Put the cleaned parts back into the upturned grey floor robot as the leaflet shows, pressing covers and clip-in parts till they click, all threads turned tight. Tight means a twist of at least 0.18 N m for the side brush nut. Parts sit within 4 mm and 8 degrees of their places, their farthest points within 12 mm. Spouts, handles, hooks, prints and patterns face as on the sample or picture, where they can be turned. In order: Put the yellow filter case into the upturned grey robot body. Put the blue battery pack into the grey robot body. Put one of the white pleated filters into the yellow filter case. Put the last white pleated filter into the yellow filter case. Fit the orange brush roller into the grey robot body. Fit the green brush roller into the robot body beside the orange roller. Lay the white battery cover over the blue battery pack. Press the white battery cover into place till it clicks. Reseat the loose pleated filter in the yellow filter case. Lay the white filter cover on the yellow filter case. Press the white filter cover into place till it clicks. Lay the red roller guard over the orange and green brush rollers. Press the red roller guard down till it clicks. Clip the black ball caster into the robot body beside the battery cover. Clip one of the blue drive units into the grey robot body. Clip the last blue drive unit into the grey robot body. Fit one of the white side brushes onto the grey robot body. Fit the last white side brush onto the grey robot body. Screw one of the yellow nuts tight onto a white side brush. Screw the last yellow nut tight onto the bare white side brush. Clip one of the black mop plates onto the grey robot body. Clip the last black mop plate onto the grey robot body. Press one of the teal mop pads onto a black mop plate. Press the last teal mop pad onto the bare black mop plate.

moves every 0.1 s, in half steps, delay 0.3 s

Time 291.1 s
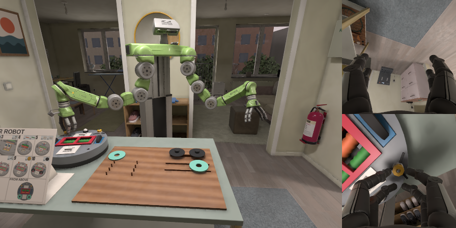C518 R339602493499600500418500557030t519477646i518523647m482514643r482486643e406568518 L656608532511590458597500526126t518574647i518426647m482426647r482574647e584587578

R481504502500400500500
R482506499500396500500
R482506496500398500500m500501500r500499500e497468510 Le505500506
R481504492500398500500
R483504488500398500500
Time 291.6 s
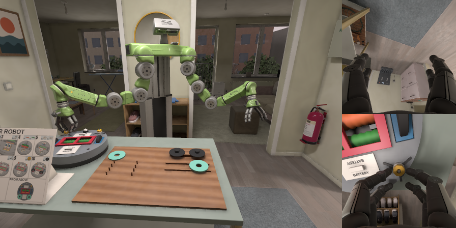C518 R337602494500600500400500500029t519477647i518523647m482522647r482478647e405565518 L656608532511590458597500526126t518574647i518426647m482426647r482574647e584587578

R486504485500396500500
R488504484500398500500
R491506484500398500500
R494506482500396500500
R496504481501398502500e506470505 Le502500506
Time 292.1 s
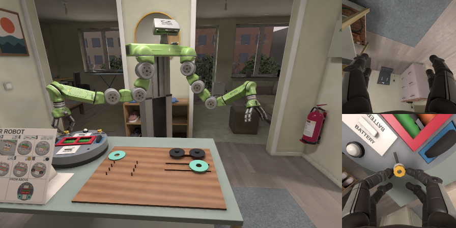C518 R333602492501600499443500418029t519477647i518523647m482523646r482477647e402558517 L656608532511590458597500526126t518574647i518426647m482426647r482574647e584587578

R500504480501398502500
R503504480500396500500
R505504484500398500500e509490506
R506504485500398500500e513496508
R510504487500398500500e513500508
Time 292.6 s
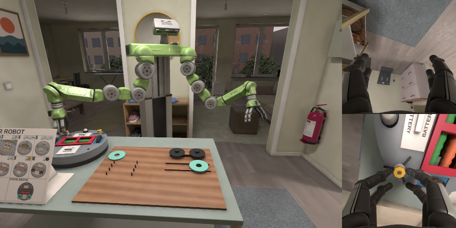C518 R333602488500600500536500407029t519477647i518523647m482523646r482477647e402552515 L656608532511590458597500526126t518574647i518426647m482426647r482574647e584587578

R512506489500396500500e517500510
R513506490500396500500e518502511
R514504495500398500500e520500513
R513504500502398499500e519502516
R511504502502396499500
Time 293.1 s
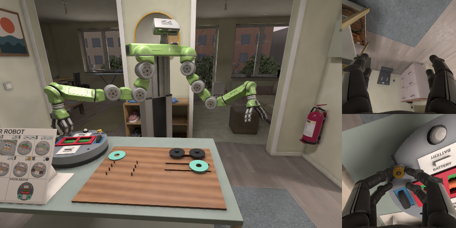C518 R336602485500600500597500477029t519477647i518523647m482523646r482477647e404551515 L656608532511590458597500526126t518574647i518426647m482426647r482574647e584587578

R511506504500396500500e520498517
R509504506500396500500e522500519
R506504508500398500500e519500518
R506504511500398500500e517494520 Le503500508
R504506512502396499500e516496521
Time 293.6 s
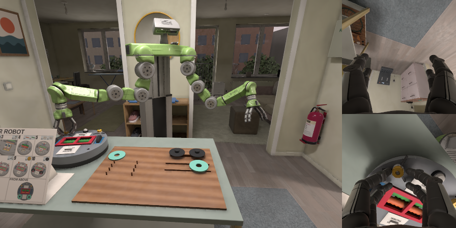C518 R340602486500600500574500567030t519477647i518523647m482523646r482477647e408552516 L656608532511590458597500526126t518574647i518426647m482426647r482574647e584587578

R500504513501396502500e512498519
R497504512500398500500e509498518
R493504510500398500500e505496516
R490506510502396499500e504492515
R489506508502404499500e504482515 Le502500509
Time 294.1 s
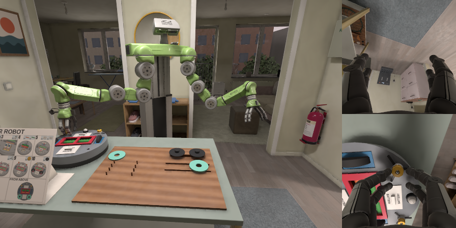C518 R341602490499600500486500599030t519477647i518523647m482523646r482477647e410552518 L656608532511590458597500526126t518574647i518426647m482426647r482574647e584587578

R491504504500440500500
R496504498500478500500
R498502497
hold
R498504497t500503500i500497500m500497500r500503500
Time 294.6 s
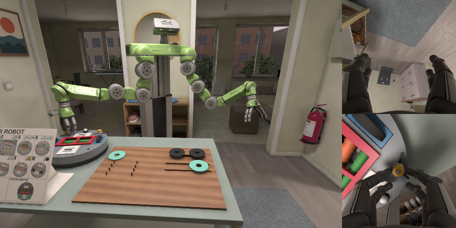C518 R340602493500600500422500563030t519477647i518523647m482523646r482477647e409551520 L656608532511590458597500526126t518574647i518426647m482426647r482574647e584587578

Rt500508500i500492500m500492500r500508500
R498504494500508500500t500511500i500488500m500488500r500512500
R502502489500544500500t500502499i500497499m500497499r500503499
R505504486500582500500t500504497i500493496m500496497r500504497
R505506484500600500500t500508496i500488494m500493496r500507496
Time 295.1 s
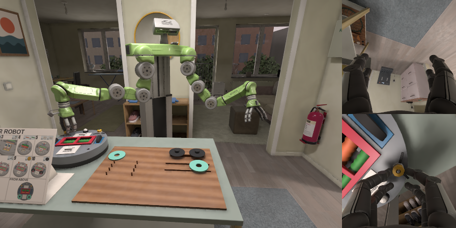C518 R340602493500600500423500563022t519481647i518519647m482519647r482481647e409550520 L656608532511590458597500526126t518574647i518426647m482426647r482574647e584587578

R501504482500602500500
R498502481500602500500t500510497i500487496m500493498r500507498
R496502481500604500500
R494504482500604500500
R491504484500604500500i500487495
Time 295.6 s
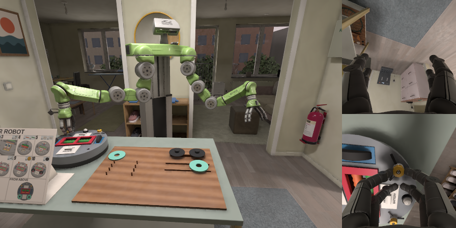C518 R341602490500600500490500600020t518481646i518518646m482509643r482491643e410555518 L656608532511590458597500526126t518574647i518426647m482426647r482574647e584587578

R486504485500604500500
R485504486502604499500
R483504490502604499500
R482504493500602500500
R482504496501602502500
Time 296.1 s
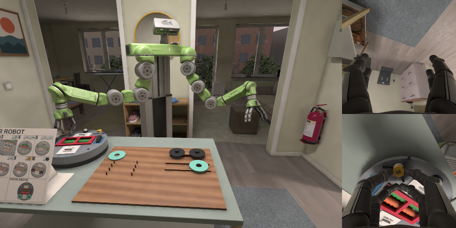C518 R340602486500600500577500564020t518482647i518518646m482507643r482493643e407559515 L656608532511590458597500526126t518574647i518426647m482426647r482574647e584587578

R482504499500604500500
R482504503500604500500e489502508
R482504506500604500500e492496513
R484506509500604500500e494492515
R487504510502604499500
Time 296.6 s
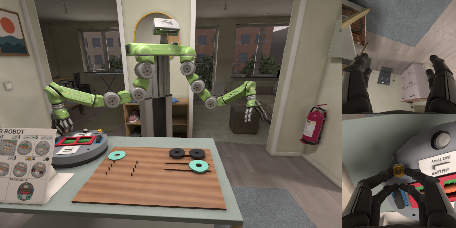C518 R336602485500600500596500473020t518482647i518518646m482507643r482493643e402563513 L656608532511590458597500526126t518574647i518426647m482426647r482574647e584587578

R490504513502602499500
R492506513500602500500e499502516
R495504514500604500500e504496519
R498504514500604500500e507494520 Le502500509
R502506513500602500500e509496518
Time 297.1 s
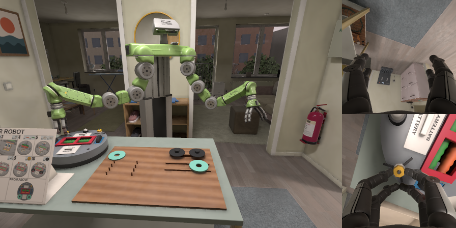C518 R332602488500600500532500405020t518482646i518518646m482507643r482493643e399564514 L656608532511590458597500526126t518574647i518426647m482426647r482574647e584587578

R505504514500604500500i499486495e513494520 Le502500509
R507504510500604500500e514492519 Le503502508
R509504508499602498500i499486495e515498516
R512504506499602498500i499486495e515498516
R512504503502604499500i499485495e519492516 Le502498509
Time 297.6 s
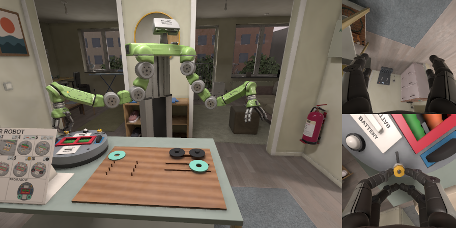C518 R333602492499600500439499421020t518483646i518519646m482507643r482493643e401564517 L656608532511590458597500526126t518574647i518426647m482426647r482574647e584587578

R513504500502604499500i499486495e518496514
R513504498500602500500i499486495e515506514
R512504493500602500500i498486495
R511504492500596500500i498486495
R505506494500560500500i498486495
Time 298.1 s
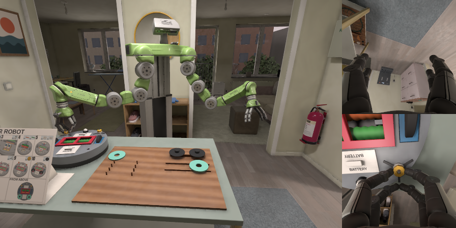C518 R337602494500600500400500505020t518482647i518518647m482507643r482493643e404564518 L656608532511590458597500526126t518574647i518426647m482426647r482574647e584587578

R499506496500522500500i498486495
Ri498486495
Ri498486495
Rt500507498i499490497m500499500r500501500
Rt500502499i500497499
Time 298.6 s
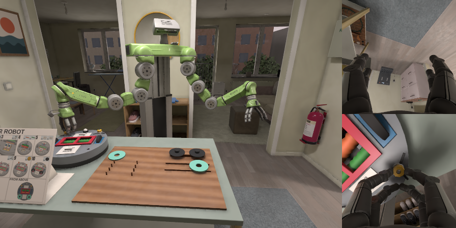C518 R339602493499600500418500557020t518482647i518518646m482507643r482493643e406568518 L656608532511590458597500526126t518574647i518426647m482426647r482574647e584588578

Rt500499500i500501500m500501500r500499500
Rt500499500i500501500
Rt500499500i500502500m500502500r500498500
Rt500498500i500503500m500503500r500497500
Rt500496499i500504499m500505500r500495500
Ri500502499
Rt500499500i500501500m500508502r500492502
Rm500508503r500492503
R496504495500494500500m500508503r500492503
R492504499500458500500m500506502r500494502
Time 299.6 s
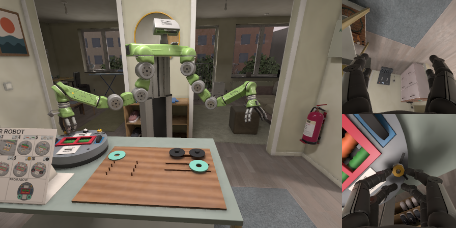C518 R339602493499600500418500557030t518477646i518522646m482512643r482488643e406568518 L656608532511590458597500526126t518574647i518426647m482426647r482574647e584588578

R486504501500418500500
R483506500500400500500
R482506499500396500500
R482506496500396500500
R481504492500398500500e496466508 Le502500509
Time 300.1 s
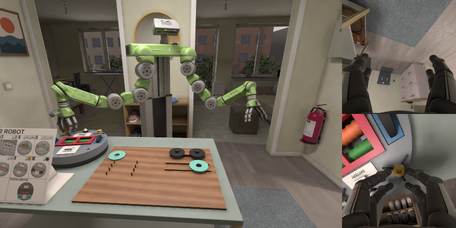C518 R338602494500600499404500529030t518477647i518523646m482522646r482478646e405566518 L656608532511590458597500526126t518574647i518426647m482426647r482574647e584588578

R483504488501398502500e495466504
R485504486501398502500e498470504 Le502498509
R488504484500398500500
R491504484500398500500
R494504482500398500500
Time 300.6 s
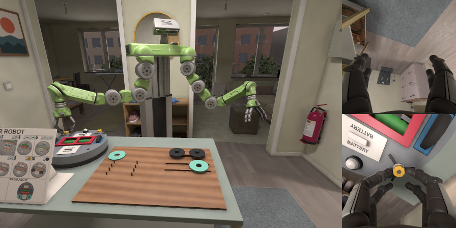C518 R334602493500600499422500437030t518477647i518523646m482522646r482478646e403559518 L656608532511590458597500526126t518574647i518426647m482426647r482574647e584587578

R496504481500396500500
R498504481501396502500
R503504480501396502500
R507504482500398500500
R508504484500398500500
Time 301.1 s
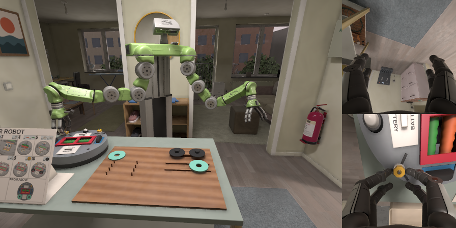C518 R332602489501600500508500400030t518477647i518523646m482522646r482478646e401553516 L656608532511590458597500526126t518574647i518426647m482426647r482574647e584587578

R510504487500398500500e513498508
R510504490502398499500e514502509
R512504493502398499500e516502511
R514504495500396500500e521500514
R513506498500396500500e522502516
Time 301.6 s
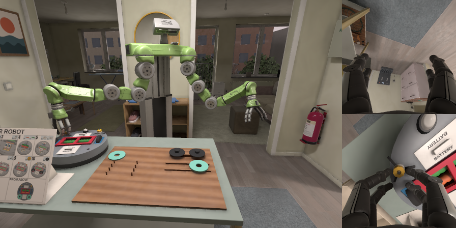C518 R335602486500600500587500450030t518477647i518523646m482522646r482478646e403551515 L656608532511590458597500526126t518574647i518426647m482426647r482574647e584588578

R511504502500396500500e520500517
R511504504500398500500e520500517
R509504506500398500500e519496518 Le502500509
R507506510502396499500e519498518
R506506511502396499500e517498520
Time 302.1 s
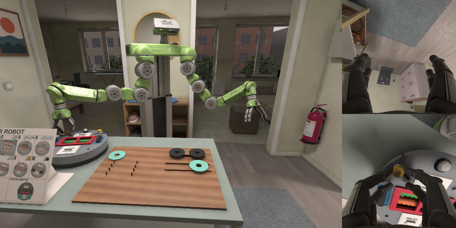C518 R339602486500600500590500544030t518477647i518523646m482522646r482478646e407552515 L656608532511590458597500526126t518574647i518426647m482426647r482574647e584587578

R501504512500398500500e514498519
R500504513500398500500e513498520
R497504512500396500500e510494517 Le503502508
R493504510500396500500e508494517
R490504510500396500500e504494515
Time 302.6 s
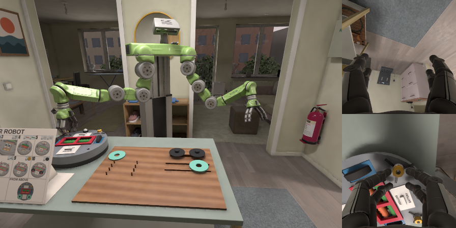C518 R341602489500600500515500599030t518477647i518523646m482522646r482478646e410553518 L656608532511590458597500526126t518574647i518426647m482426647r482574647e584587578

R489504508501404502500e504484515 Le503500508
R492504503501440502500e504486512
R497504500502478499500e506492511
hold
hold
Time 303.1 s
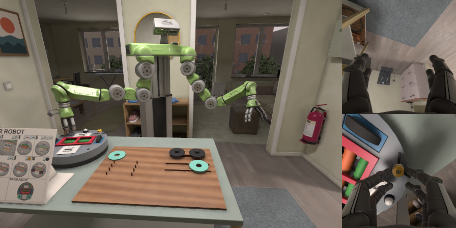C518 R340602493499600499428500570030t518477647i518523646m482522646r482478646e410552520 L656608532511590458597500526126t518574647i518426647m482426647r482574647e584587578

Rt500503500i500497500m500498500r500502500
R496504495t500509500i500492500m500492500r500508500
Rt500507500i500494500m500494500r500506500
Rt500504498i500495498m500495498r500505498
Rt500506497i500490496m500493497r500507497
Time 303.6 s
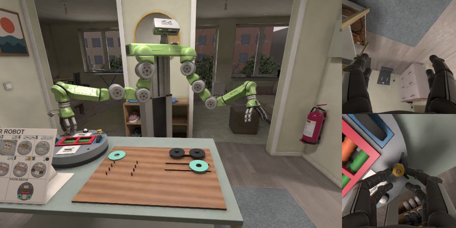C518 R340602493500600500422500562027t518479647i518521647m482521646r482479646e409551519 L656608532511590458597500526126t518574647i518426647m482426647r482574647e584587578

Rt500508496i500487495m500491496r500509496
R496504495500508500500
R501504492500544500500t500510496i500487495m500494498r500506498
R505502486500582500500i500488496
R505502484500600500500
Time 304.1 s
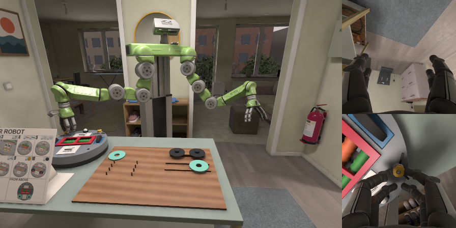C518 R340602493500600500422500563021t518481646i518518646m482510643r482490643e409551519 L656608532511590458597500526126t518574647i518426647m482426647r482574647e584587578

R503504480500604500500
R500504480500604500500
R496504481500604500500
R491504482500602500500
R490504483500602500500
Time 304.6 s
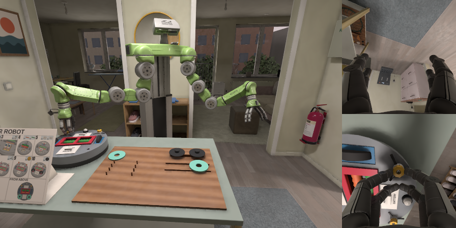C518 R341602490500600500491500600020t518481646i518518646m482507642r482493642e409555518 L656608532511590458597500526126t518574647i518426647m482426647r482574647e584587578

R488504484500604500500
R485504486500604500500
R483504490501604502500
R482504493501604502500
R482504496500604500500
